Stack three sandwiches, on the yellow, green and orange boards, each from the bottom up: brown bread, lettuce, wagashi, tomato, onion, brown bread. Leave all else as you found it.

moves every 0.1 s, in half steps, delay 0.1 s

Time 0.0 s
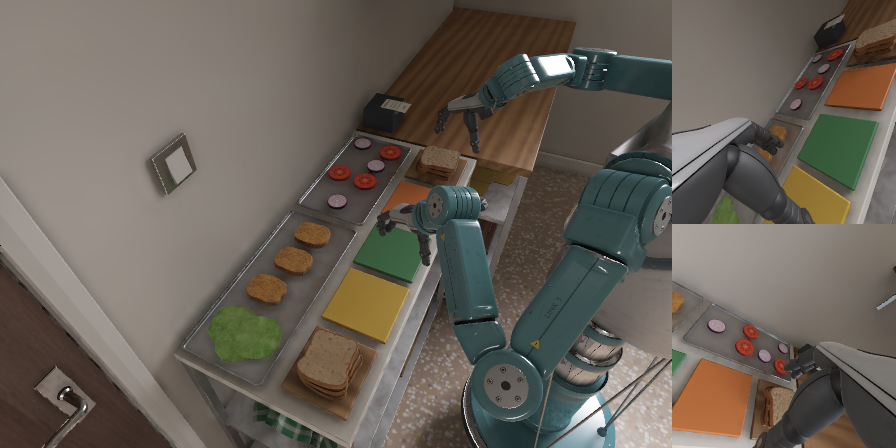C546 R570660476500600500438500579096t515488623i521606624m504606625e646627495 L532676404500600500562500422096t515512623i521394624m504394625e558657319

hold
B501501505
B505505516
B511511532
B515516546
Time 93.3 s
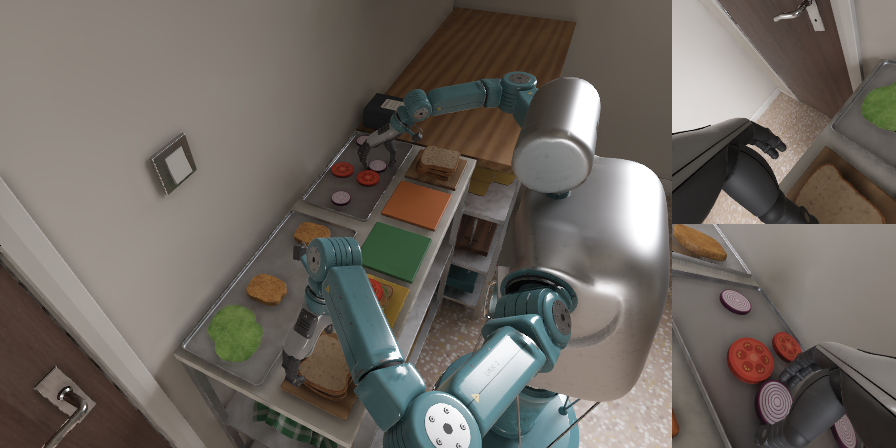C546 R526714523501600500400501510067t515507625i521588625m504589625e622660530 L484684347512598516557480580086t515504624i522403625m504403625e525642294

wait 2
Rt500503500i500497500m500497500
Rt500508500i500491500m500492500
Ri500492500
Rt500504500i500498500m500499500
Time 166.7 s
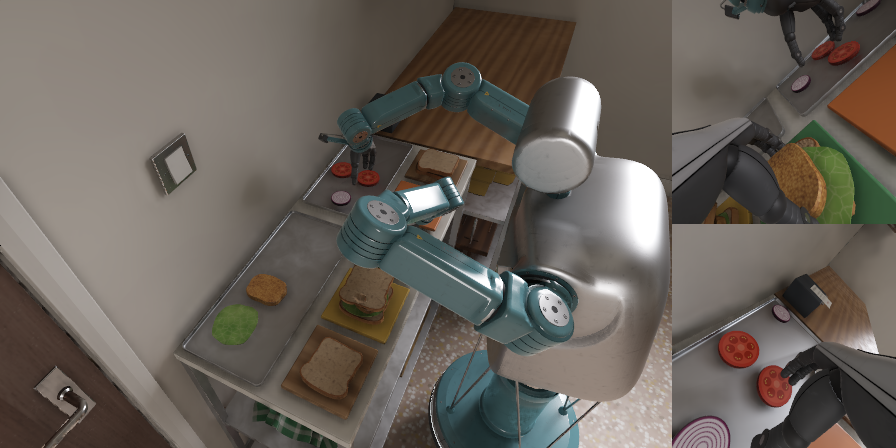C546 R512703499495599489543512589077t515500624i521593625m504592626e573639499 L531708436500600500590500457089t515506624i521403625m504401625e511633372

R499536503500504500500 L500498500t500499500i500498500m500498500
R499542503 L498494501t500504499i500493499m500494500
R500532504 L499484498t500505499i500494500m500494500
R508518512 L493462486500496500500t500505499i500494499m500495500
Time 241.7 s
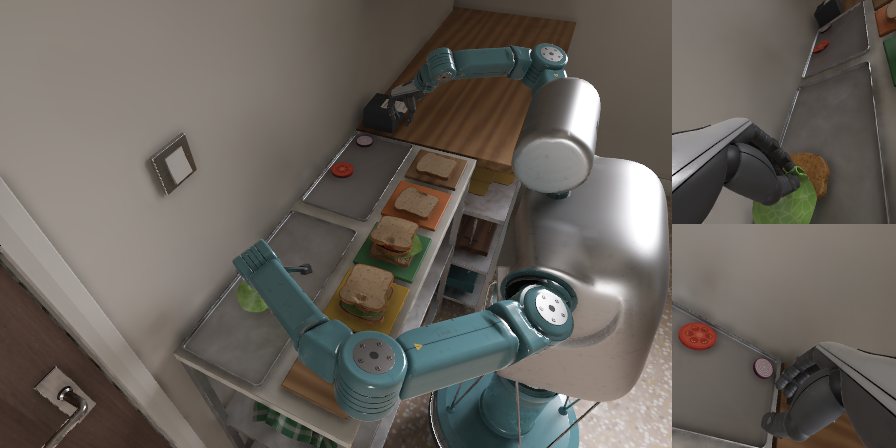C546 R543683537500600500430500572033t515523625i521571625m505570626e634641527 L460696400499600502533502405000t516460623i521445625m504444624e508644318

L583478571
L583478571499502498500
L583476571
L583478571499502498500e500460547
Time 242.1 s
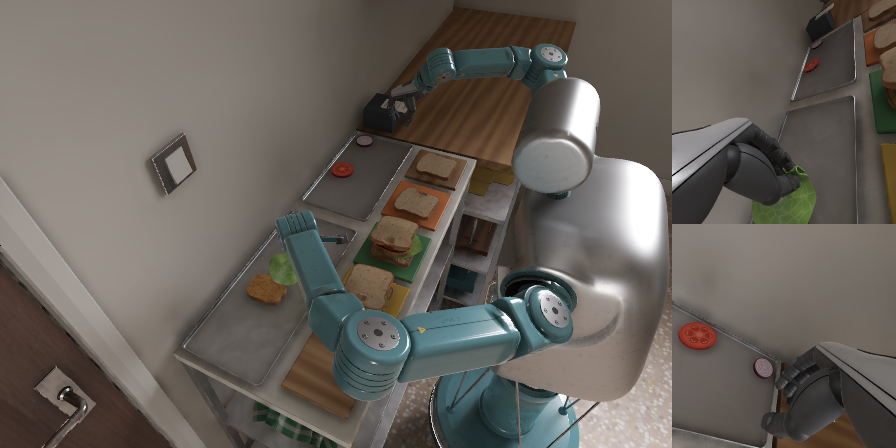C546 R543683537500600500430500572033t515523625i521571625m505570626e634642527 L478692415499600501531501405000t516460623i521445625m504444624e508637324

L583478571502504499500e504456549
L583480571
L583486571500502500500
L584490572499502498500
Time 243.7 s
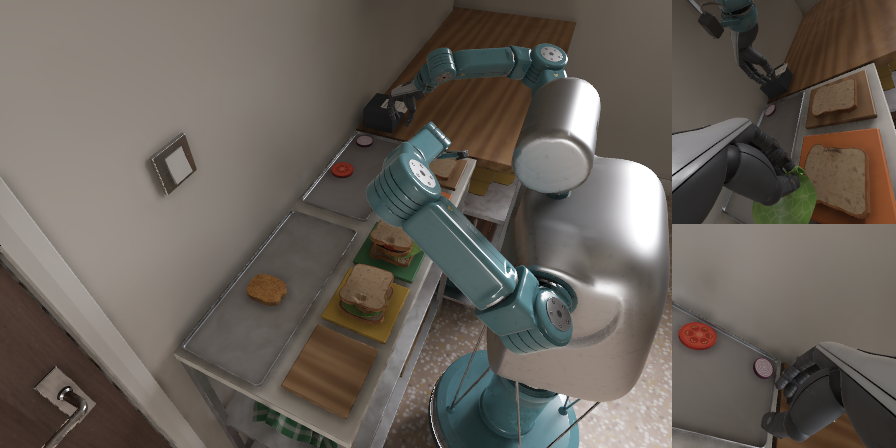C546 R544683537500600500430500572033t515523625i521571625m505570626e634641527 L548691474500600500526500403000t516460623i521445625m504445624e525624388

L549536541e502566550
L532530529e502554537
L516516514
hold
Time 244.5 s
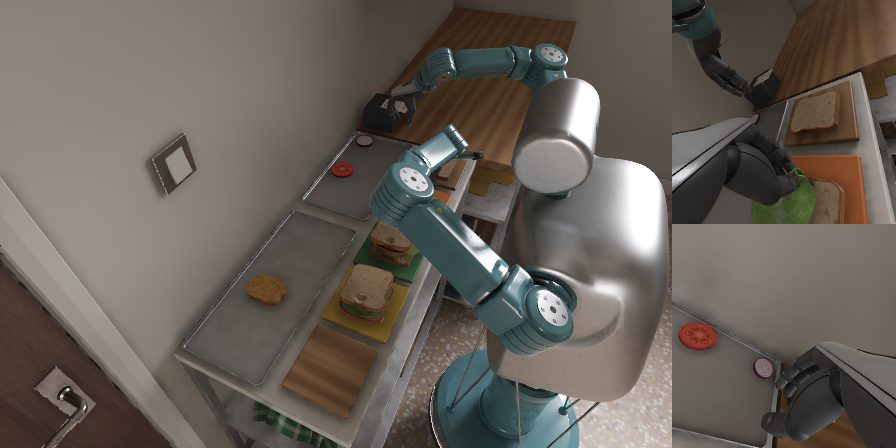C546 R544683537500600500430500572033t515523625i521571625m505570626e634642527 L557699482500600500525500403000t516460623i521445625m504445624e526635397

hold
hold
hold
hold
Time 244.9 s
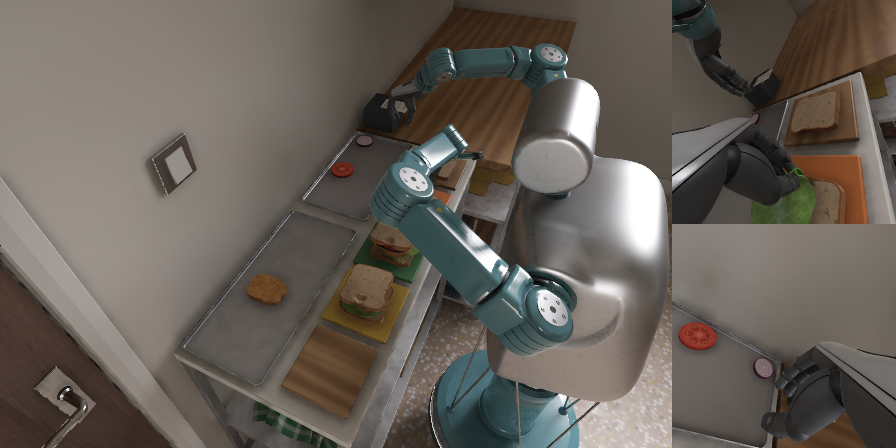C546 R543683537500600500430500572033t515523625i521571625m505570626e634642527 L557699482500600500525500403000t516460623i521445625m504445624e526635397

hold
hold
hold
Lt499499500i500501500m500497501
Lt499518503i500482503m500480503
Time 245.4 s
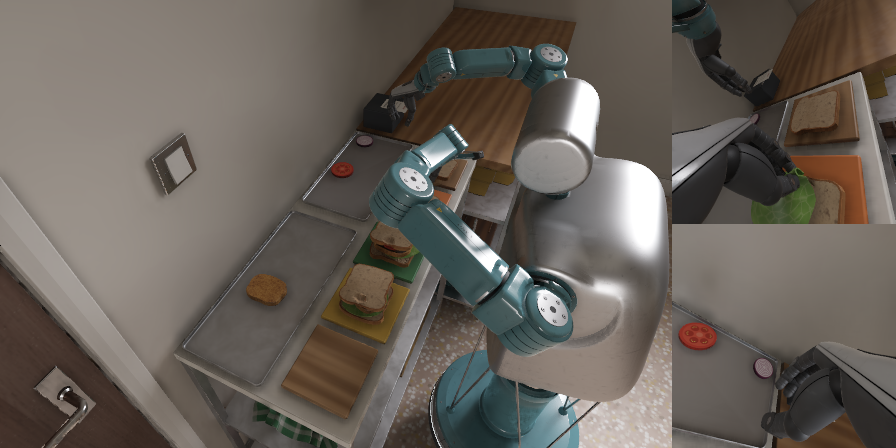C546 R543683537500600500430500572033t515523625i521571625m505570626e634642527 L557699482500600500525500403001t516460623i521445625m504444624e526635396

Lt499537502i500468502m500470502
Lt499539500i500466500m501469500
Li500474498m501480499
Lm500487499
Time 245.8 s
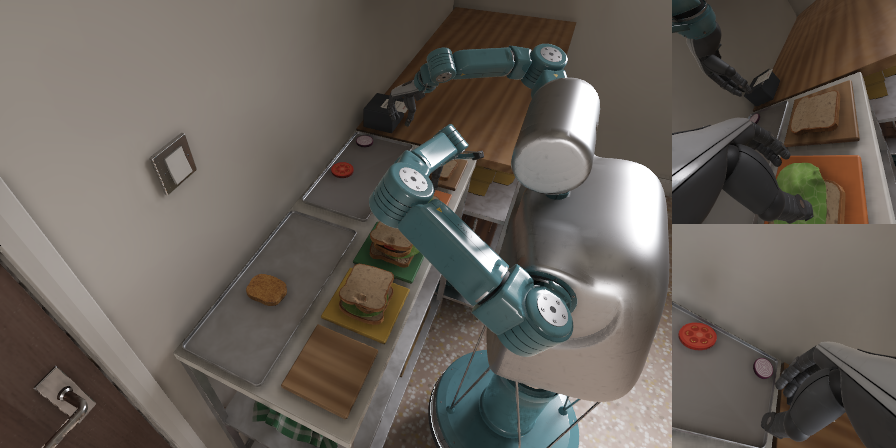C546 R543683537500600500430500572033t515523625i521571625m505570626e634642527 L557699482500600500525500403073t515498625i521410626m504411626e526635396

hold
hold
hold
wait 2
Le496512500
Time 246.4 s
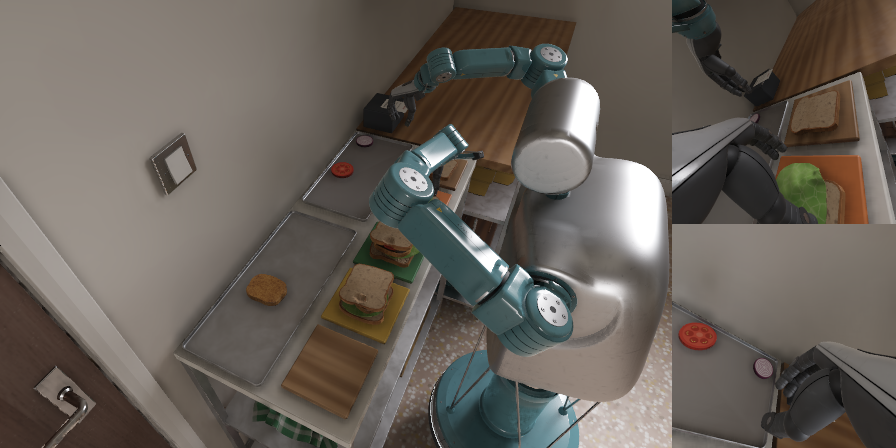C546 R543683537500600500430500572033t515523625i521571625m505570626e634642527 L557699482500600500525500403083t515502624i521404626m504404626e526635396

L500496500
L498492501e494514501
L489480492500502500500e481518489
L472462480500504500500e467520474
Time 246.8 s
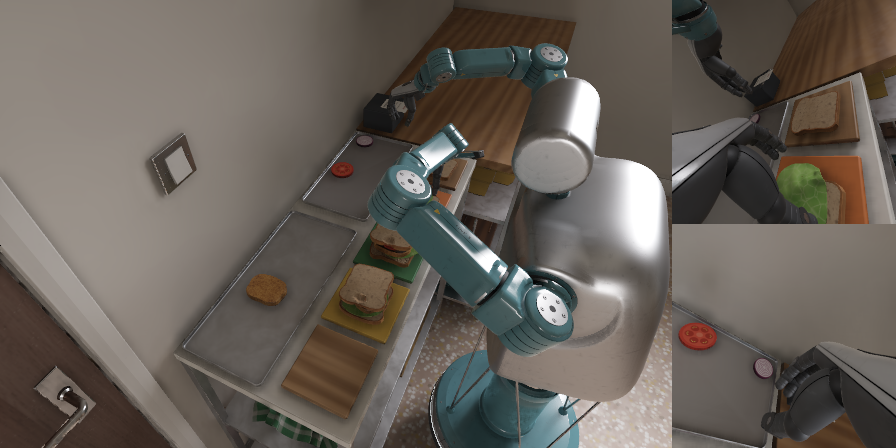C546 R544683537500600500430500572033t515523625i521571625m505570626e634642527 L557697482500600500525500403083t515502624i521404626m504404626e524638396

Re499492498 L448462463500506500500e456508450
L427480447500510500500e445506429
L413498436500514500500e440512414
L408506434500516500500e445516409
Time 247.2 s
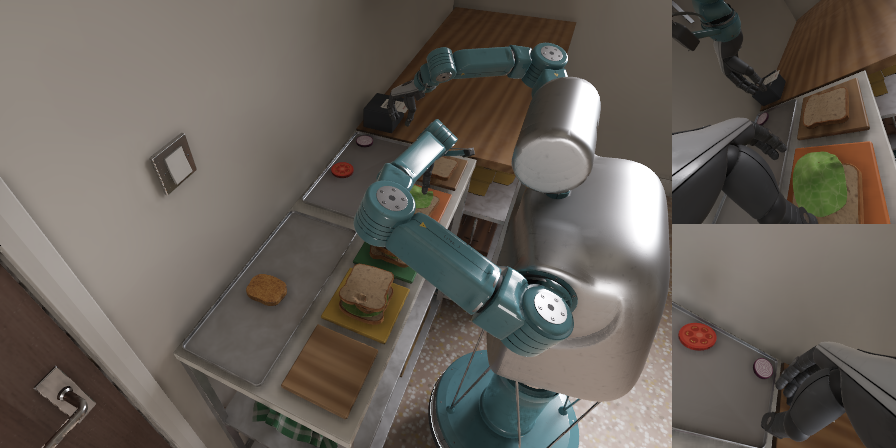C546 R544683537500600500430500572033t515523625i521571625m505570626e634641527 L545691473500600500519500402083t515502624i521404626m504404626e513641382

R498500501 L408504434499518498500
L409502433498520501500
L409504433498520501500
L409506433498522501500
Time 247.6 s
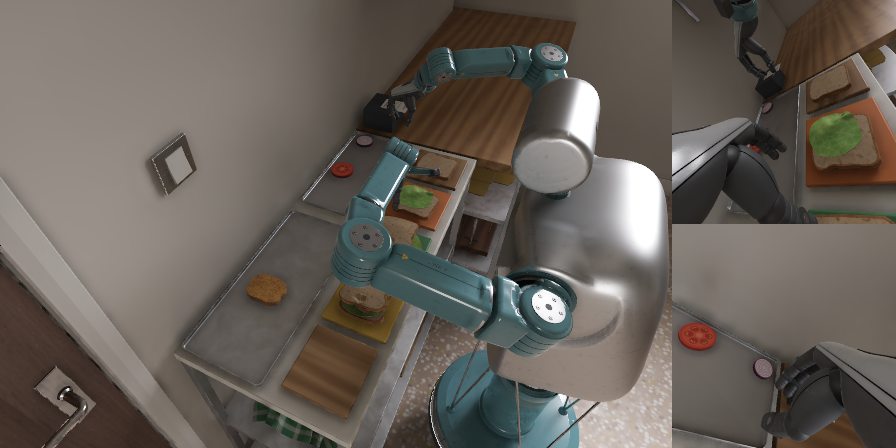C546 R543683537500600500430500572033t515523625i521571625m505570626e634641527 L526692459500600500506500400083t515502624i521404626m504404626e504646363

L408504434500522500500
L409504433500524500500
L409506433500524500500e493528439
L408508436498524501500e497520453
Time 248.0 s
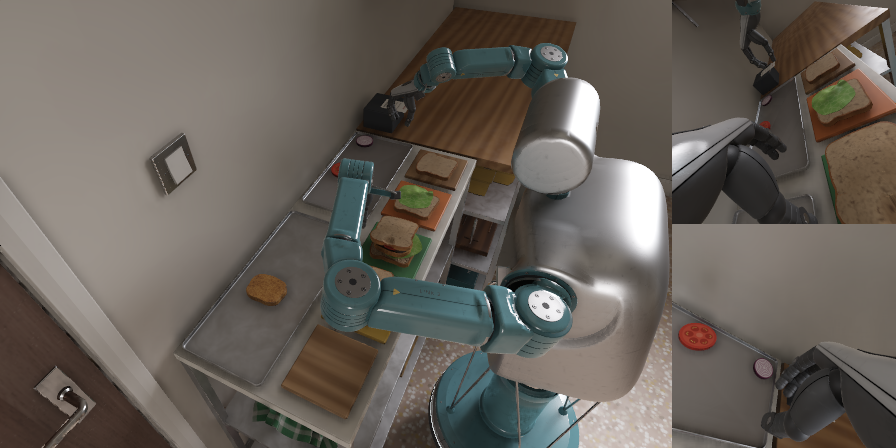C546 R543683537500600500430500572033t515523625i521571625m505570626e634641527 L507693445500600501490501401083t515502624i521404626m504404626e501653348

L408510436498522501500
L410512435498522501500
L409512433500522500500
L409510433500522500500
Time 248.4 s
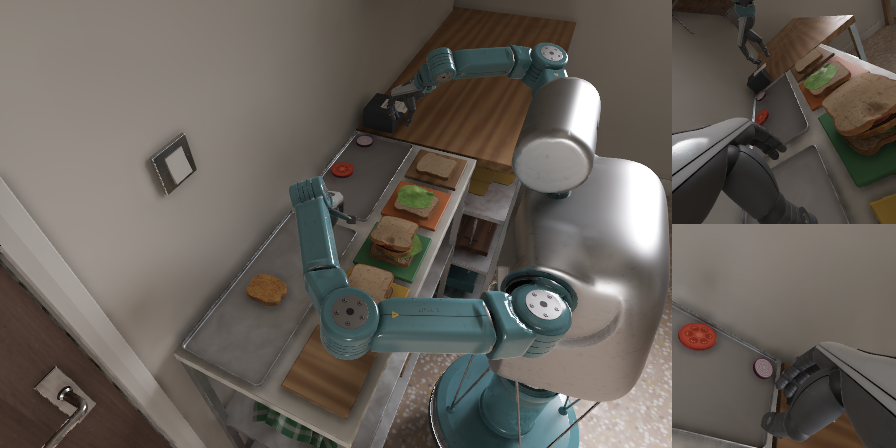C546 R543683537500600500430500572033t515523625i521571625m505570626e634641527 L488695432501600500474500403083t515502624i521404626m504404626e501658342

L410512435499522503500
L410512435499520503500
L408512436499518503500e498496528
L408512436498516501500e500490547
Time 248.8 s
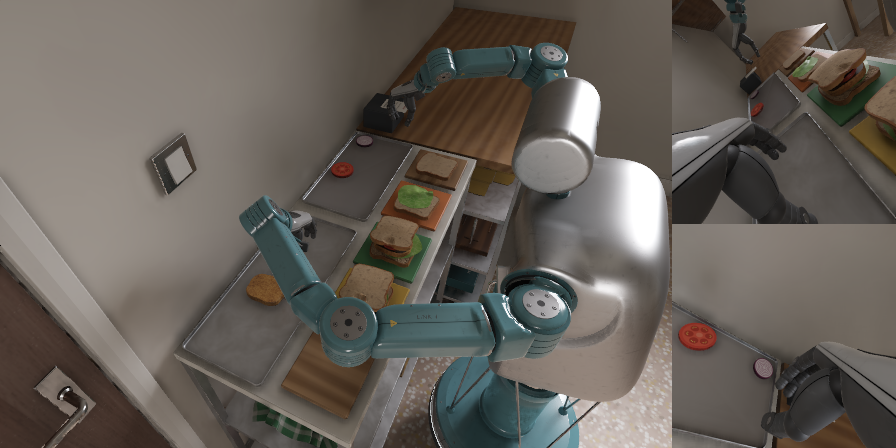C546 R543683537500600500430500572033t515523625i521571625m505570626e634641527 L469698418501600501460501408083t515502624i521404626m504404626e501660344

L422512445498512501500
L443516461
L457518472499504503500
L469516477
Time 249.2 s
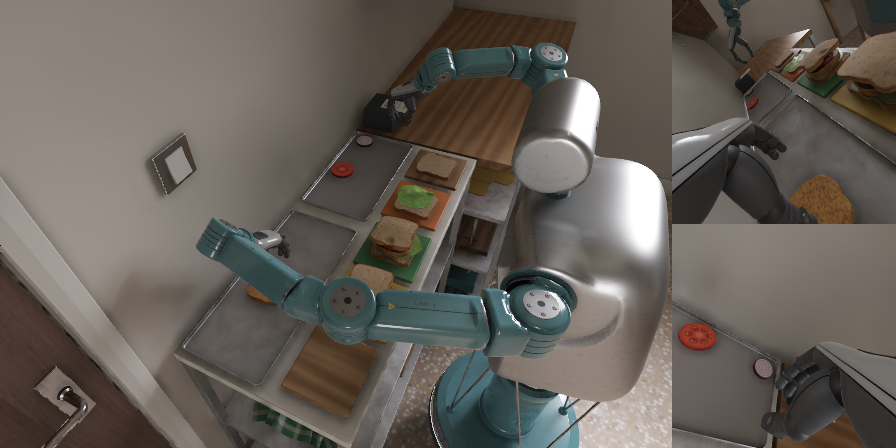C546 R543683537500600500430500572033t515523625i521571625m505570626e634641527 L455701407501600501453501412083t515502624i521404626m504404626e501659356

hold
L496502495498500501500
hold
hold
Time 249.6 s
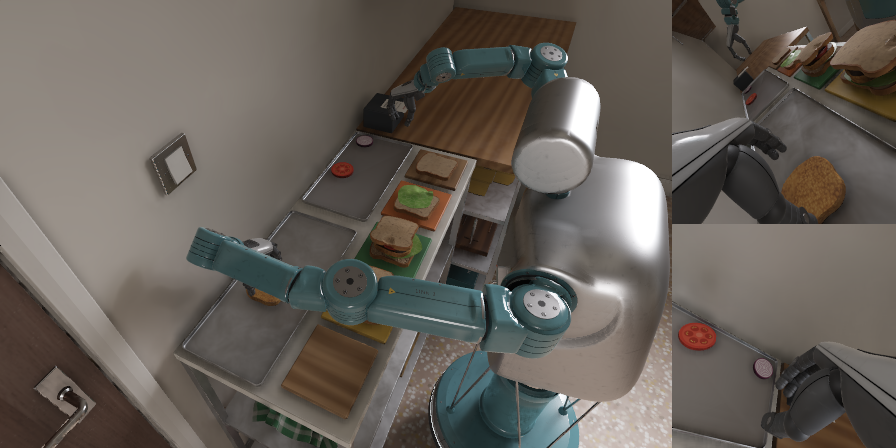C546 R543683537500600500430500572033t515523625i521571625m505570626e634641527 L452702405500600500452500412083t515502624i521404626m504404626e502658361

hold
hold
R504508476502504499500t500496500i500504500m500504500 L498510501
R509516449502508499500t500493500i500508500m500508500 L498522501
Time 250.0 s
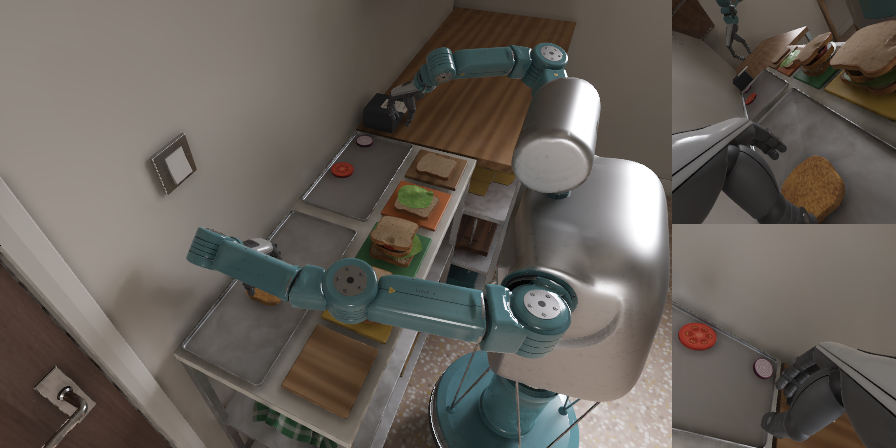C546 R544684535500600500431500572034t515522625i521571625m505571626e634641527 L452703405500600500453500412083t515502624i521404626m504404626e502658362

R511524426500512500500 L498532501500498500500
R512528412500516500500 L496536500500496500500
R513532403500522500500t500498500e461474492 L497534499
R513532400500526500500e446466489 L498530501
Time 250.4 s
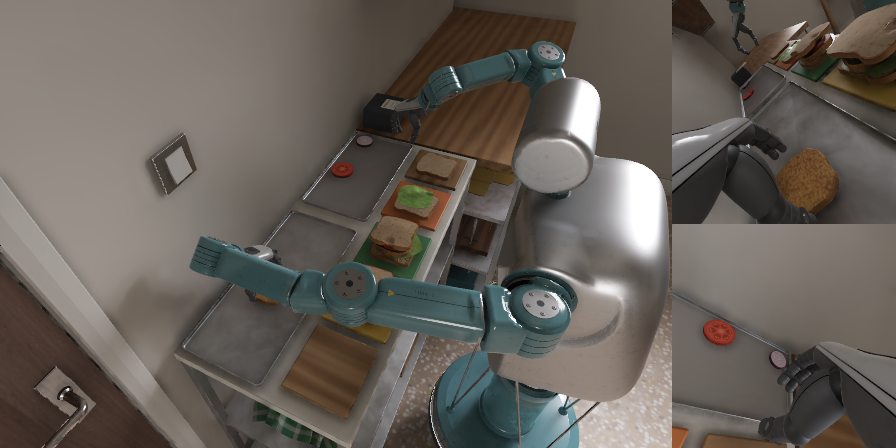C546 R546689518500600501440499580047t515516625i521578625m504578626e629638527 L451710405500600500454500411083t515502624i521404626m504404626e502662362

R513532400500528500500e432464484 L500524500
R515532399502528499500e415464477 L500520500
R513532400502528499500e402468468 L499510498
R513532400501528502500e395470458
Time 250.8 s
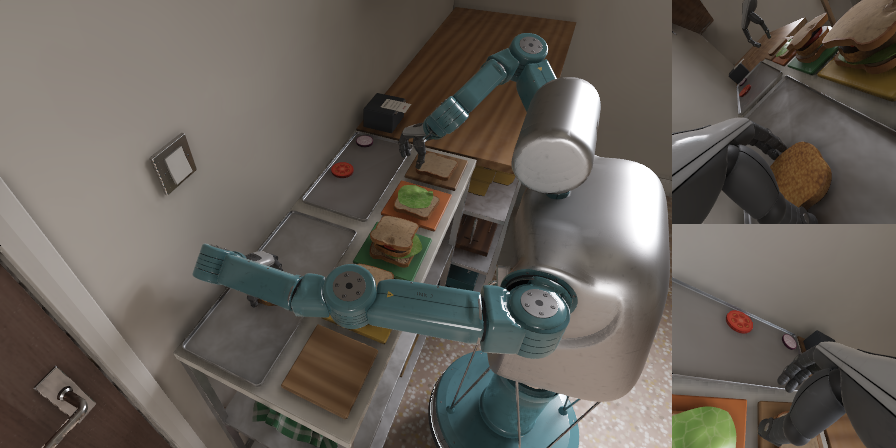C546 R549696497500600503456497590048t515516625i521578625m504578626e612631522 L451714405500600500454500411083t515502624i521404626m504404626e502664362

R514534402501526502500e392474448 L500500500
R515534404500524500500
R512536412500520500500
R509538427500514500500
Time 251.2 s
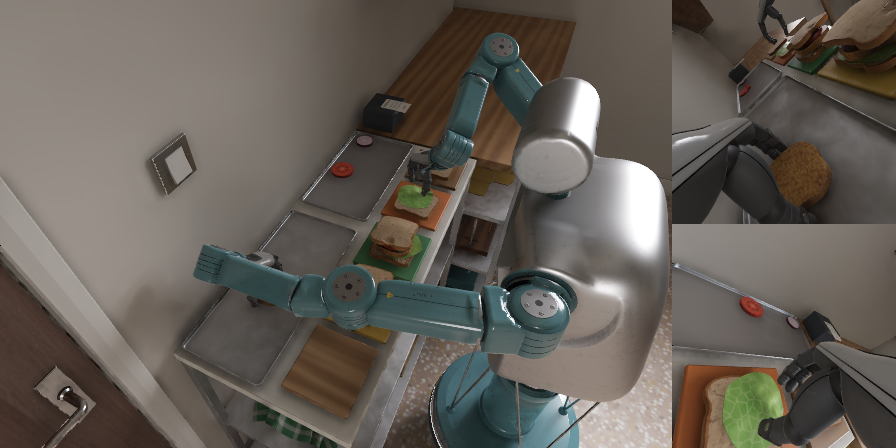C546 R552703477499600504472496596048t515516625i521578625m504578626e590628510 L451714405500600500454500411083t515502624i521404626m504404626e502664362

R505540455
R502534481
R500522496498502501500
hold
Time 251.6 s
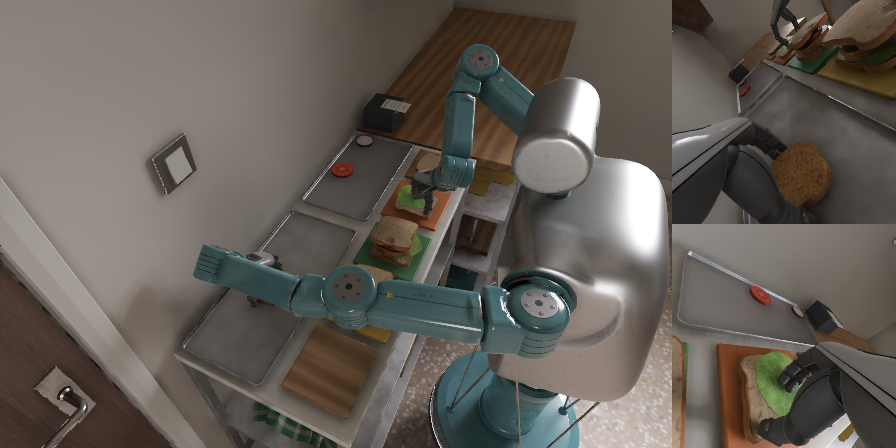C546 R552710471499600504475496597048t515516625i521578625m504578626e582631505 L451714405500600500454500411083t515502624i521404626m504404626e502664362

hold
hold
R501500497t500503500i500497500m500497500
R502500495t500506500i500495500m500495500
R503500492502500499500m500495500
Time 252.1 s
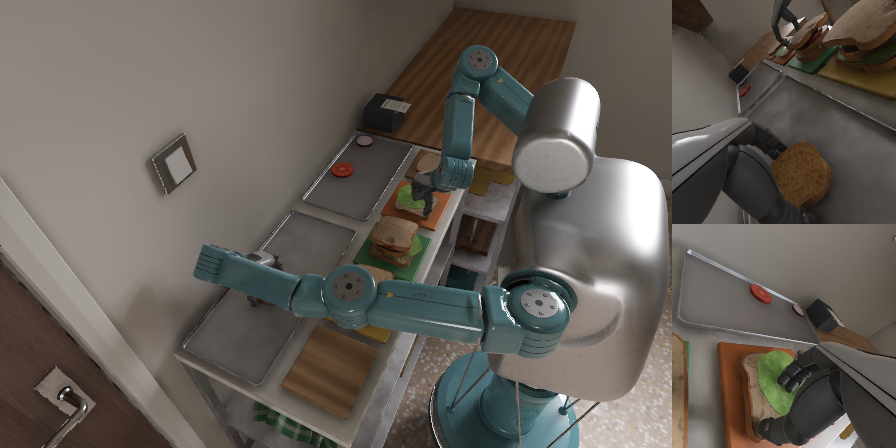C546 R553710470499600503475496597044t515518625i521576625m505576626e581631505 L451714405500600500454500411083t515502624i521404626m504404626e502664362

Rt500505500i500495500m500495500
R502502495t500504500i500495500m500495500
R502502495t500506499m500498500
R502500495t500502500i500498500m500498500
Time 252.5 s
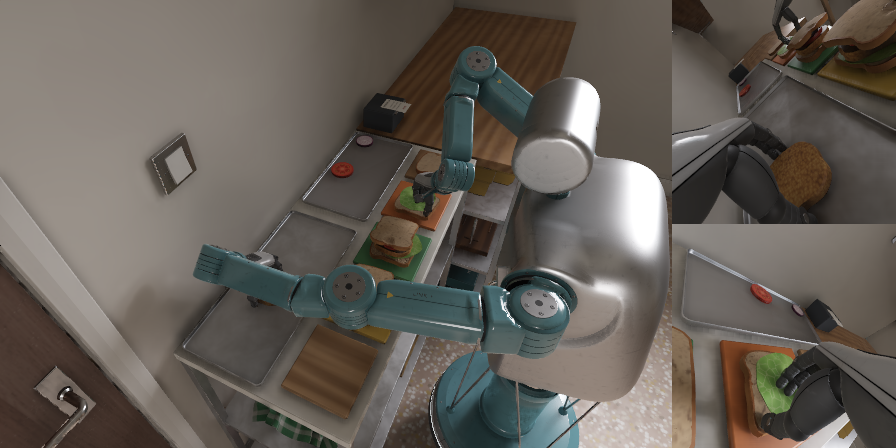C546 R553710469499600504475496597034t515523625i521572625m505572626e580631503 L451714405500600500454500411083t515502624i521404626m504404626e502664362

Rt500507498i500495499m500497499
R499492498t500499500i500499500m499498500
R500484500
R500468500
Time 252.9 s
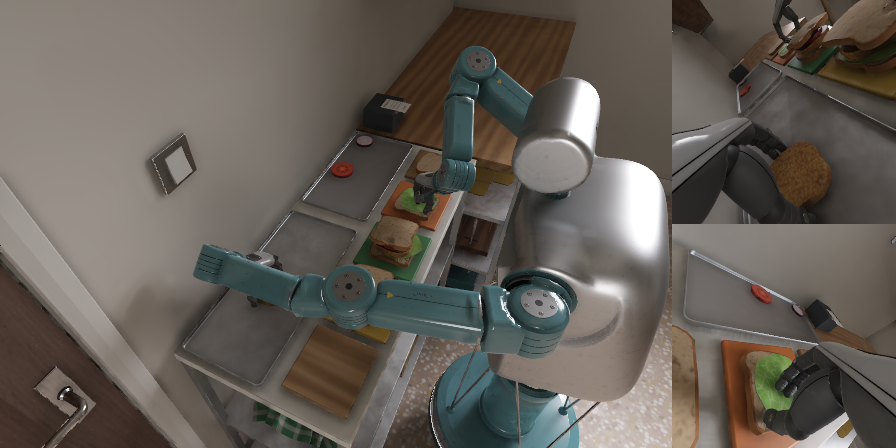C546 R553708469499600504475496597029t515526624i521569625m504570625e580630503 L451714405500600500454500411083t515502624i521404626m504404626e502664362

R500458500
R500470500
R500488500
hold
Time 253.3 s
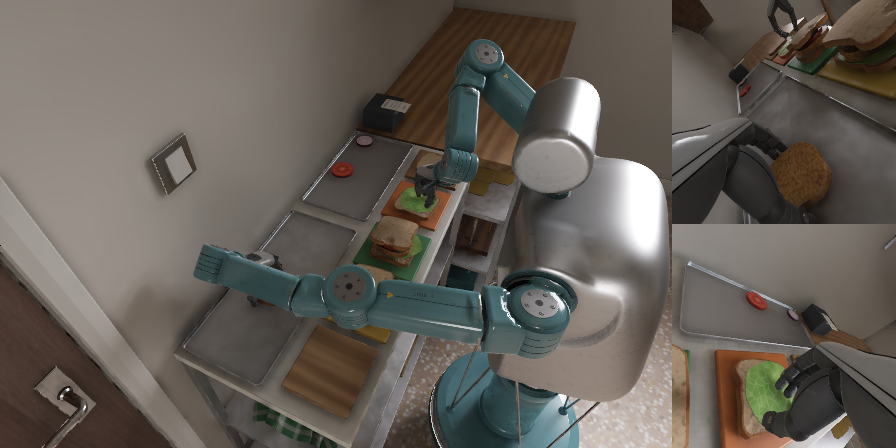C546 R553703469499600504475496597030t515524624i521569625m504570626e583627504 L451714405500600500454500411083t515502624i521404626m504404626e502664362

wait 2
Lt500493501i500505500m500505500
Lt500488501i500510500m500511500
Lt500489500i500511500m500511500
Lt500497500i500504500m500505500
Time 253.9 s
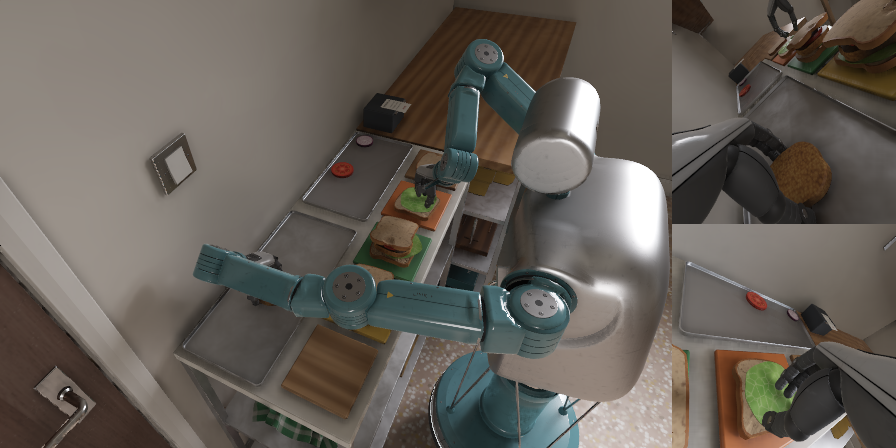C546 R553703469499600504476496597030t515524624i521569625m504570626e583627504 L451714405500600500454500411070t515496625i521411625m504411626e502664362

Lt500502500i500505500m500505500
hold
hold
Lt501494500i500501500m500500499
